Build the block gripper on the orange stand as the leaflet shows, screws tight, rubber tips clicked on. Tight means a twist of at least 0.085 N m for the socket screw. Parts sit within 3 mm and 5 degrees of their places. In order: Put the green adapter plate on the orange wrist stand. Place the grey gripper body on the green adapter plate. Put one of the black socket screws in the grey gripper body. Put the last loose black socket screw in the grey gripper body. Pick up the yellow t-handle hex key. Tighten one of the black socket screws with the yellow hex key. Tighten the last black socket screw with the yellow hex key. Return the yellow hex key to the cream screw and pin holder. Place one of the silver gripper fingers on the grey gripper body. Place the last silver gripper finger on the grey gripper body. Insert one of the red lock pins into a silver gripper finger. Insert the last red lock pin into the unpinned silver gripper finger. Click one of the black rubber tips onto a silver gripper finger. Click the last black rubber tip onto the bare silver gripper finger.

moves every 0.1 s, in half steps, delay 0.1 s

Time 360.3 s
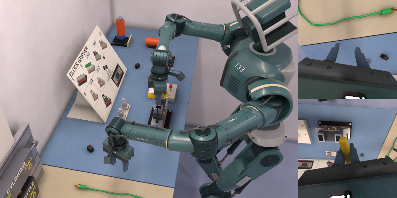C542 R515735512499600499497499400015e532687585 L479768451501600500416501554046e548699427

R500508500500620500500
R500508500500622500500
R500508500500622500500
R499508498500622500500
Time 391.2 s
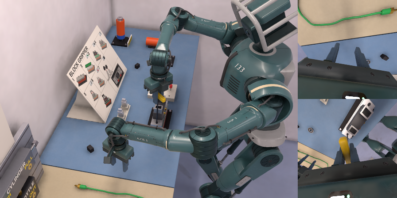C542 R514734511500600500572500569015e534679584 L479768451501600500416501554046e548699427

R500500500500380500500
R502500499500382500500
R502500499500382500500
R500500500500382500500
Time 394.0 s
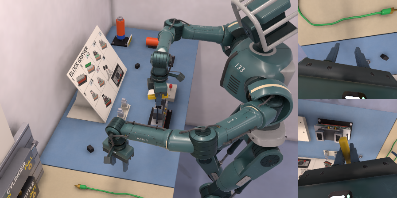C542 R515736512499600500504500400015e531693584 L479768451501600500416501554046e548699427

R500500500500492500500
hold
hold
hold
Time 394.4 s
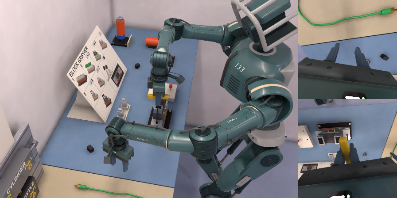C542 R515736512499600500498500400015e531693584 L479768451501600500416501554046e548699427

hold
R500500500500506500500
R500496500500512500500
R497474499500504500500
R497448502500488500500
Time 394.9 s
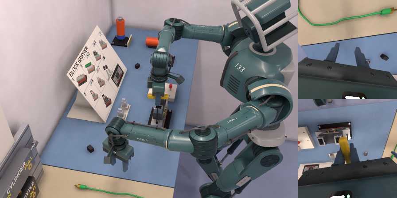C542 R515736512499600500493500400015e531692584 L479768451501600500416501554046e548699427

R494424509500462500500e509454499
R494414519500438500500e516432513
R500422549500426500500e518434544
R510442578500422500500e518448572
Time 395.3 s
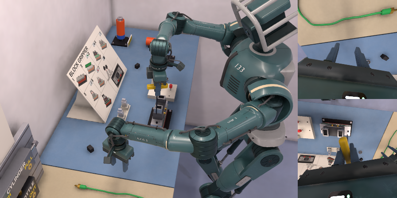C542 R513719515499600500527500404015e534679588 L479768451501600500416501554046e548699427

R517472595502422499500e517478591
R522496599502426499500e514506597
R524520595502430499500
R525538585502436499500
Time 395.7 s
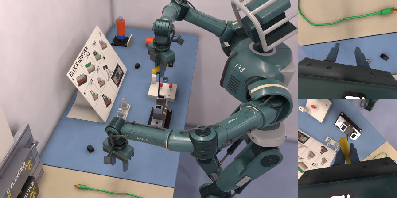C542 R517714532499600499570500428015e537677604 L479768451501600500416501554046e548699427

R519544560502454499500
R512542531502474499500
R504526509
R501510502
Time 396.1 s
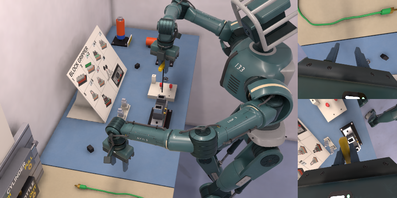C542 R521722546499600499590501457015e539685617 L479768451501600500416501554046e548699427

hold
hold
R500522500499512498500
R502544499499522498500
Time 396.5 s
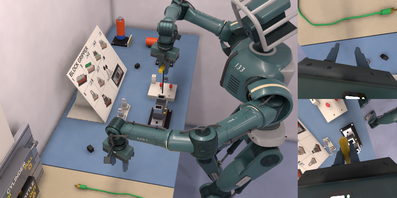C542 R521725546500600499589500455015e539686618 L479768451501600500416501554046e548699427

R501546502500520500500
R500536500500516500500
R500526500500514500500
R500518500500520500500
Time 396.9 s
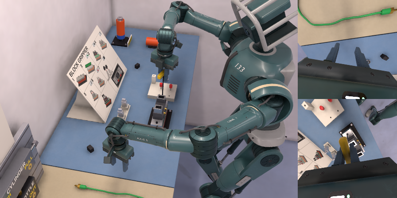C542 R521733546500600500583500444015e538689619 L479768451501600500416501554046e548699427

R500508500500556500500e503490501
R500504500500592500500
R500502500500608500500
R500502500500612500500
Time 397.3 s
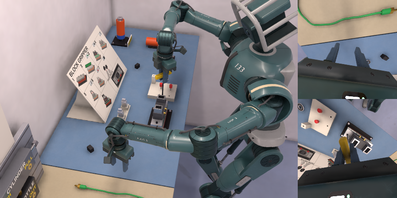C542 R521735546500600499546500411015e539689619 L479768451501600500416501554046e548699427

R500504500500614500500e504486502
R500504500500612500500
R500504500500612500500
R500504500500614500500e504484499
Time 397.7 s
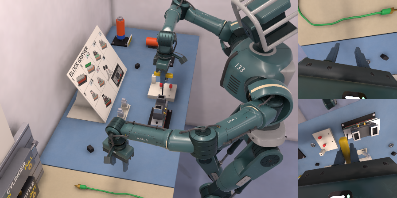C542 R521735546499600500464500407015e539686619 L479768451501600500416501554046e548699427

R500504500499612498500
R500504500500610500500
R500504500500610500500
R500504500500612500500e506480498
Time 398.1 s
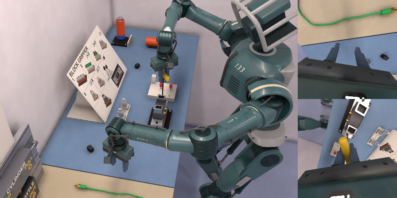C542 R521735546500600500406500465015e540683619 L479768451501600500416501554046e548699427

R500504500499612498500
R502502499500614500500
R502502499500614500500
R502502499500612500500e507478495
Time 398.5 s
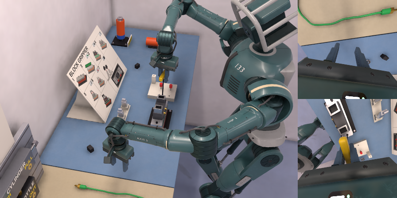C542 R521735546500600500417500556015e542678619 L479768451501600500416501554046e548700427

R499502498499612498500
R499502498499612498500
R499502498500612500500e508476494
R502502499500612500500
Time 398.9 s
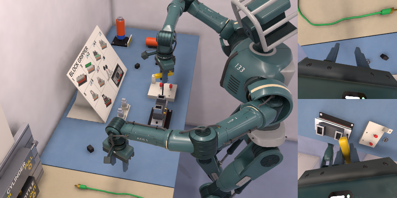C542 R521735546500600499477501597015e543674618 L479768451501600500416501554046e548699427

R500502500500610500500
R500502500499614498500
R500502500499612498500e509476492
R501502497502612499500
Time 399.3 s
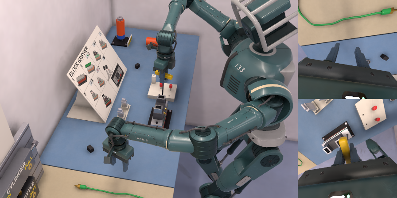C542 R521735546500600499557501582015e545669617 L479768451501600500416501554046e548700427

R501502497502612499500
R500500500500596500500
R500494500499518498500
R500486500499430498500
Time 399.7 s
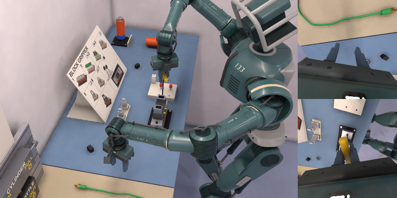C542 R521735546500600499597501525015e547664615 L479768451501600500416501554046e548699427

R500486500499388498500e492518510
R500494500498380501500
R500500500498380501500
R500500500500382500500
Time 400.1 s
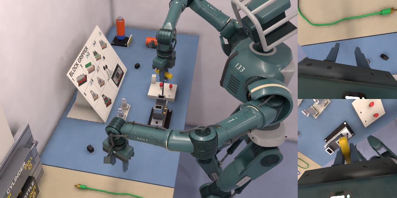C542 R521733546500600499549501587015e545667617 L479768451501600500416501554046e548699427

R500500500500384500500
R500500500498382501500e493520505
R500500500498382501500
R500500500498382501500
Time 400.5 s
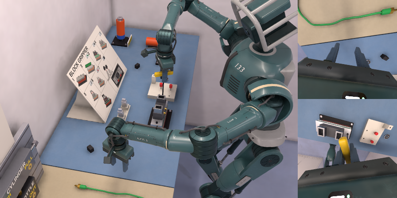C542 R521733546500600499463501593015e543673618 L479768451501600500416501554046e548699427

R500502500500382500500
R501502502500382500500
R500500500500382500500e494518502
R500500500498382501500
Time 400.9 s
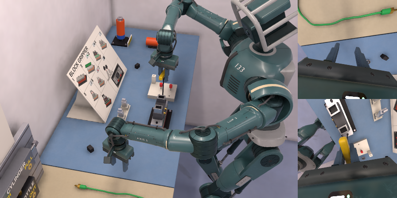C542 R521734546501600500404501529015e541679619 L479768451501600500416501554046e548699427

R500500500500382500500
R500500500500380500500e496514501
R499500498500380500500
R500500500500382500500
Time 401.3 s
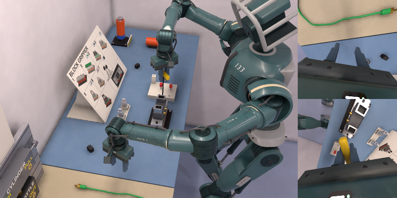C542 R521734546500600500424500435015e540683619 L479768451501600500416501554046e548699427

R500500500500382500500
R498500501500380500500e497516502
R500500500500380500500
R500502500500382500500
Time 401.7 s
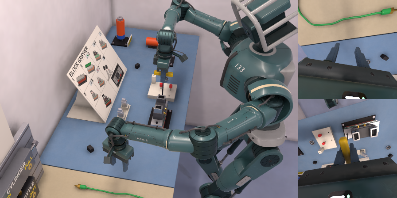C542 R521734546500600500504500400015e539687619 L479768451501600500416501554046e548699427

R500508500500382500500e497512499
R500514500500388500500
R500510500500432500500
R500508500500476500500
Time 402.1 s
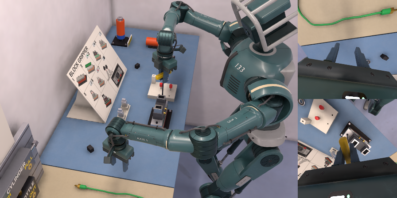C542 R521735546499600499568500426015e538690619 L479768451501600500416501554046e548699427

hold
hold
R500502500500550500500
R500502500500600500500
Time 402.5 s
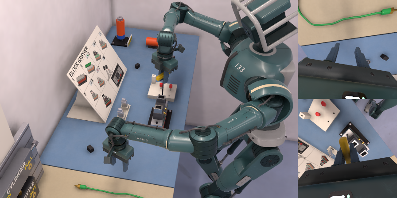C542 R521735546499600500568500427015e538690619 L479768451501600500416501554046e548699427

R500502500500620500500
R500502500500620500500e504484502
R500502500500618500500
R500502500500620500500
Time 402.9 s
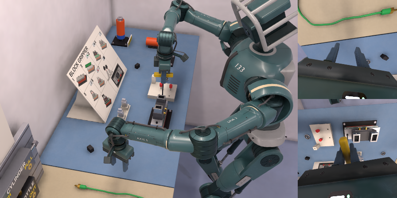C542 R521735546499600500486500401015e539688619 L479768451501600500416501554046e548699427

R500502500500618500500e504482499
R500502500500620500500
R500502500500618500500
R500502500500620500500
